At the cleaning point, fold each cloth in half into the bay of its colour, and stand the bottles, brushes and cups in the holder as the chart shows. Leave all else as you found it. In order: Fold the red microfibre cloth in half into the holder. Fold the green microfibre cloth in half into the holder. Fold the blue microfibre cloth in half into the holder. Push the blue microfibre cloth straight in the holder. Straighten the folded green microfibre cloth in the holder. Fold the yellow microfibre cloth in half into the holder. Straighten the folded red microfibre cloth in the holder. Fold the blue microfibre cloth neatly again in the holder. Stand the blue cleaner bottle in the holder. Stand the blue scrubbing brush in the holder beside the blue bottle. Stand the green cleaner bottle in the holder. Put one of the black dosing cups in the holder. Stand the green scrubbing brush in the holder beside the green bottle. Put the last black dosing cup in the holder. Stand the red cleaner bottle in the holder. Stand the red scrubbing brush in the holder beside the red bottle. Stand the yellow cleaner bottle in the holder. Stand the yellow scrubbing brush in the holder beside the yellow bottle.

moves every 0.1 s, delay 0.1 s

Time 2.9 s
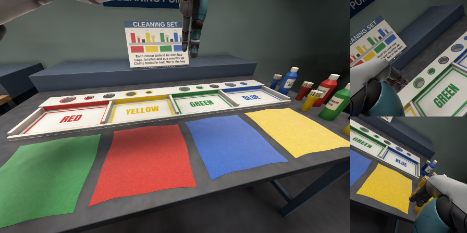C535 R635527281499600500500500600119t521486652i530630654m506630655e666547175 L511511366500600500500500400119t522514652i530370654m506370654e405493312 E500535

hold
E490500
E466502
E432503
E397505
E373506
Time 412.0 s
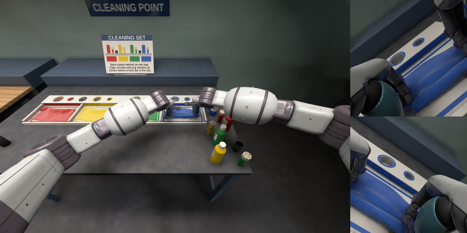C545 R532645400500600502500498600000t520556650i530567653m506564652e625568305 L489651403500600502485502401010t522454650i530425652m506421652e393601305 E500546

Lt500497499i500504499m500503500
Lt500496499m500503500
hold
Li500502500
hold
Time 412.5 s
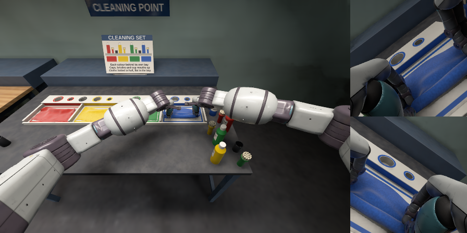C545 R532645400500600502500498600000t520556650i530567653m506564652e625568305 L489651403500600502485502401004t523451650i530428652m506424652e393601305 E500546

Lm500502500
Lt500497499i500503499
Lt500492498i500506499m500504500
Lt501490497i500507498m500504499
L500504499i500507498
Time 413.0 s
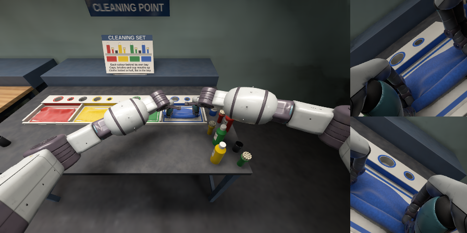C545 R532645400500600502500498600000t520556650i530567653m506564652e625568305 L489651403500600502485502401001t522449650i530429653m506426653e393601305 E500546

Lt501491497i500508497m500504499
Lt501491497
hold
Lt501490497i499509497
Lm500503499
hold
Lt501490496i500510497
Lm500503499
hold
Lt501489496m500504499
hold
R500500501 L499502500i499510496
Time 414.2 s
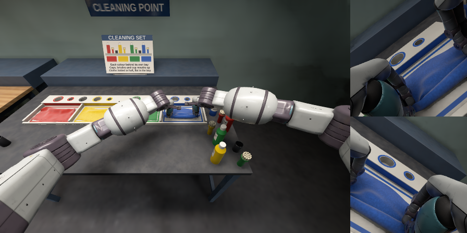C545 R532645400500600502500498600000t520556650i530567653m506564652e625568305 L489651403501600502485502401000t522448650i530430653m506430653e393601305 E500546

L499500500
R500498502 L499495501i500511496
R500497502 L500490501
R500496502 L500486501500501500500
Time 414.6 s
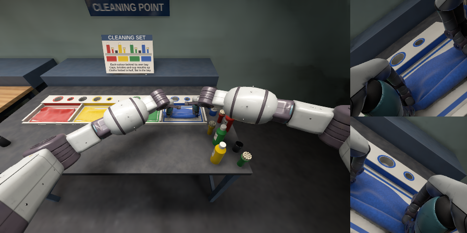C545 R532644400500600502500498600000t520556650i530567653m506564652e625568305 L488649403500600501485501401000t522448650i530430653m506431652e393601305 E500546

R500498501 L500486500t502489496m500503499
R500498501 L499488501
L500491501
R500499501 L500495501
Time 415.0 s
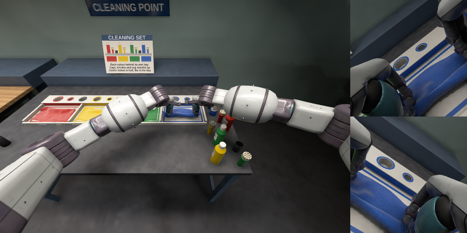C545 R532643401500600502500498600000t520556650i530567653m506564652e625567306 L488644403500600501484502401000t522447650i531430653m506432652e392599306 E500546

Lt501488496
hold
hold
R500495501 L500494501i499511496
R499489502 L499488502
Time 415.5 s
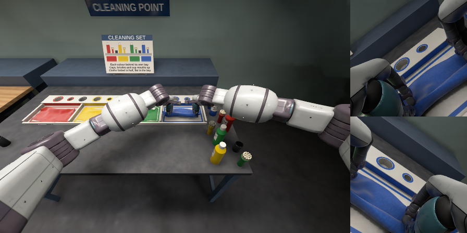C545 R532643401500600502500498600000t520556650i530567653m506564652e625567306 L488643403500600501485501401000t522447650i531430653m506432653e392598307 E500546

R499480503499500500500 L499479503i499512496m500503499e499488506
R499476504 L499475503e499486508
R499472505499500500500 L499470504499500500500
R499475504 L499472504t502487495m501503499
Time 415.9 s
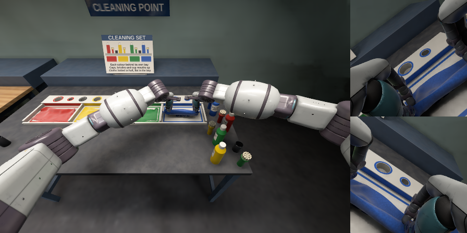C545 R532636402500600502500498600000t520556650i530567653m506564652e625564306 L488636404500600502485502401000t522447651i530430654m506432653e392595309 E500546

R499473503499500500500e500485504 L499471503
R498472502e500484504 L498471500i499512496
R497473498499500500500e500486503 L496472497
R495474494e500490502 L495472494m500504498
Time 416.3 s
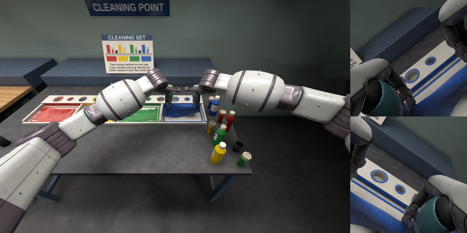C545 R531625403500600501500499600000t520556650i530567653m506564652e625559308 L488624405500600501485501401000t522447651i530431654m506432653e391590311 E500546

R494475491e502489501 L495475490
R494478488e503490500 L494479486499500501500t502486495
R495485488t501493503i500500501m500501502e503493499 L495485487
R497493492t501495503i500498501m500500502 L497492493i499512495
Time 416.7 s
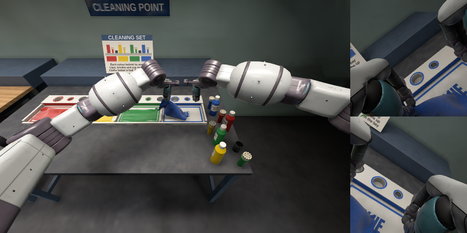C545 R530616401500600500500500600000t520556650i530567653m506564652e626554308 L486615402501600501485501401000t522448651i530431654m506433653e388586312 E500546

Rm500500502
Ri500498500m500501501
Rt501501500i500497499m500499500
Rt501502500i500497499
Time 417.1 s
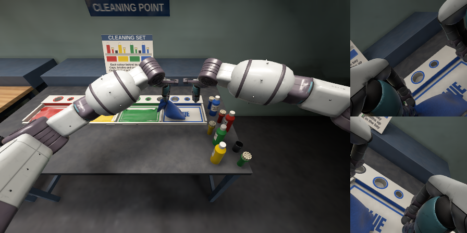C545 R529614398500600500500500600000t520551653i530566655m506565654e626554308 L485612399500600500485500401000t521447651i529431654m506432653e387585311 E500546

Rt502509497i500493497m500496498
Rt501502500i500497499m500499500
hold
R500500499 L500500499
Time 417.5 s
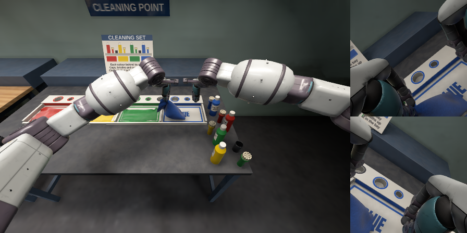C545 R529613398500600500500500600000t521552652i530565654m506564654e626554308 L485612400500600500485500401000t521447651i529431654m506432653e387585312 E500546

R500498497 L499497495
R500494493t501502499 L498493489
R500490488t501500500i500499500m500501500 L497488481
R500489484t501499500i500501500m500502500 L496486475
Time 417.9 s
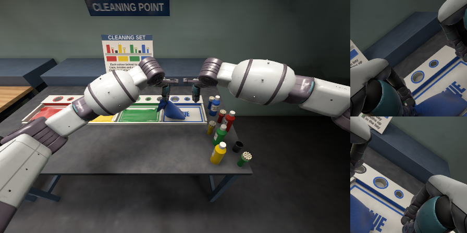C545 R529613397500600500500500600000t521551653i530566655m506564654e627553307 L484611397500600500485500401000t521447651i529431654m506432653e386585311 E500546

R499490482t501494500i500505500m500507500 L495488473
R499491481t501498500i500502500m500503500 L495491472
R498494481t501495500i500504500m500505500 L494494472e485498491
R497495481t500498500m500502500e505495496 L494496471e485498490
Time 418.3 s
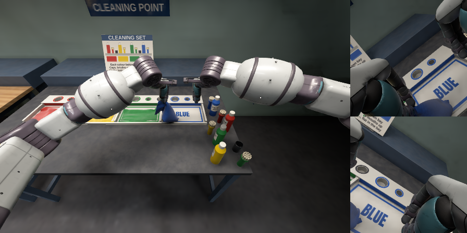C545 R528608390500600500500500600001t521547653i530569655m506569654e630552305 L483607387500600501485500401000t521447651i529431654m506432653e381585308 E500546

R496497481t500495500i500505500m500505500 L494499471e486500489
R496496480t500498500i500502500m500502500 L494500471e486502488
R496498480t500496500i500504500m500504500 L493501471e486502488
R495498481i500502500m500502500 L491501471e485501487
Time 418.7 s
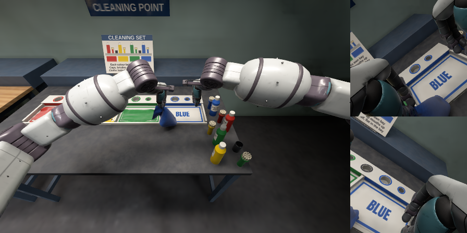C545 R527607382500600500500500600008t521544653i530573655m506573654e632551304 L480606376500600501485501401000t521447651i529431654m506432653e375585303 E500546

R494499481t500496500i500503500m500503500 L490503473499499500500e484501485
R492500480t500498500 L487507475e483502483
R490502481t500497500i500503500m500503500 L484509477499498500500e482502482
R489504481 L482511478500498500500e481502480
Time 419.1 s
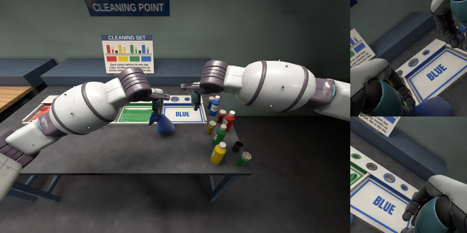C545 R524606374500600500500500600015t521540653i530575655m506575654e632551303 L476607365500600500486500401000t521447651i529431654m506432653e369585297 E500546

R488504481t500498500i500502500m500502500 L481512479500498500500e480501478
R488504482500500500500t500498500i500502500m500502500 L481512480499498500500
R486505482t500498500m500502500 L480513483499498500500
R485507484t500498500i500502500m500502500 L480515486500498500500
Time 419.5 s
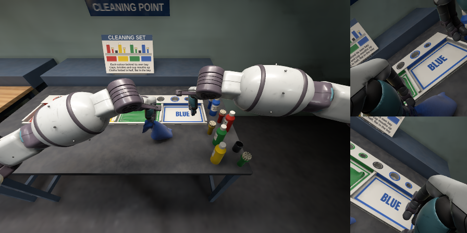C545 R520607367500600500500500600019t521538653i530578655m506578654e631552304 L469611356500600500488500401000t521447651i529431654m506432653e361586289 E500546

R484508486t500498500i500502500m500502500 L478517490500498500500
R482509487t500498500i500502500m500502500 L477518493499497500500
R481509488t501498500i500502500m500502500e486505511 L476519496
R480510489t501498500i500502500m500502500e485505511 L477520496500498500500
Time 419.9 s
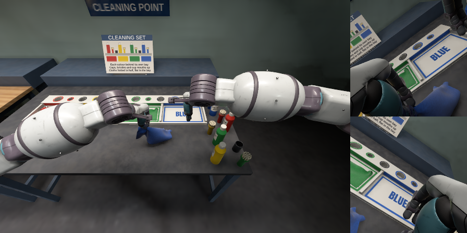C545 R513610361500600500500500600024t521536653i530580655m506580654e627555307 L460618351500600500492500400000t521447651i529431654m506432653e353586279 E500546

R480511490t500498500i500502500m500502500e484506511 L477520497500498500500
R481510490t500498500i500502500m500502500 L477519497500497500500
R482511492t500498500i500502500m500502500 L477520498500497500500
R482511494t500498500i500502500m500502500 L477520499500497500500
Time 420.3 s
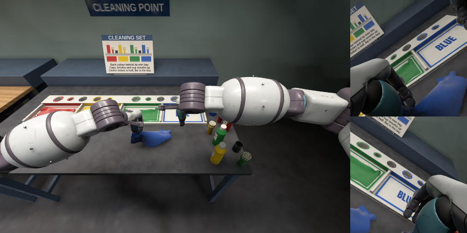C545 R506615357500600500500500600029t521534653i530582655m506583654e621558312 L451626350500600500495500400000t521447651i529431654m506432653e347584270 E500546

R482512495t500498500m500502500 L477521500500498500500
R482511495t500498500i500502500m500502500 L478520500500498500500e488492483
R485509496t500498500 L482516500501498500500
R489506498m500501500e489502506 L487511500501498500500
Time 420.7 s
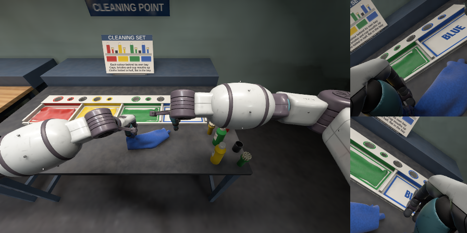C545 R498619354500600500500500600033t521532653i530585655m506585654e614562315 L441634350500600500498500400000t521447651i529431654m506432653e342582262 E500546

L494505499
R499501500 L498502500
hold
hold
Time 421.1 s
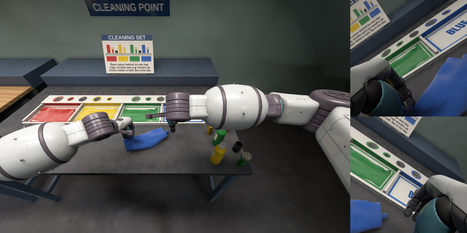C545 R495621354500600500500500600035t521530653i530586655m506586654e612563317 L438637350500600500500500400000t521447651i529431654m506432653e341581259 E500546

hold
R496501503500498500500
R492504507500496500500
R486507511500493500500
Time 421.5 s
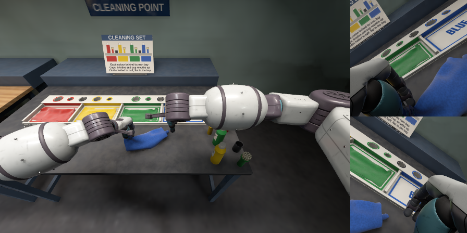C545 R495621354500600500499500600035t521530653i530586655m506586654e611563317 L438637350500600500500500400000t521447651i529431654m506432653e341581260 E500546

R483509514500491500500
R481510516500489501500m500499500
R480511516500489501500t500501500i500499500e491501505
R480511515500489501500t501503500i499497500
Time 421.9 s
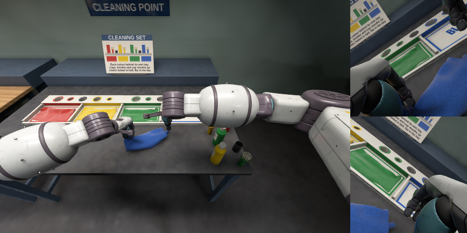C545 R488625360500600500486500599035t521530653i530586655m506586654e608564318 L438637350500600500500500400000t521447651i529431654m506432653e341581259 E500546

R480510515501490500500t500500501i500499500
R481510515501490501500t500500501
R481512515500490501500i500501500m500499500
R484515513500491501500
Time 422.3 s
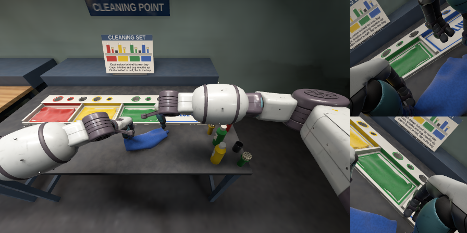C545 R480629366500600500472500596033t521531654i530584655m506585654e603564321 L438637350500600500500500400000t521447651i529431654m506432653e341581260 E500546

R484517511500493501500t500501500e489505504
R485520509500494501500
R487521508500496500500
R489523506500497500500
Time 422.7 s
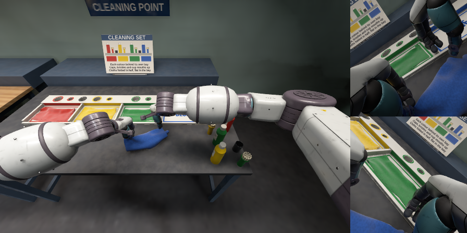C545 R474636370500600499462500593032t521532654i530585655m506584654e598566323 L438637350500600500500500400000t521447651i529431654m506432653e341581260 E500546

R491524504501497501500i500499500m500499500
R495525503501498501500e495512498
R497525502t500501500e495511498
R499521501i500499500
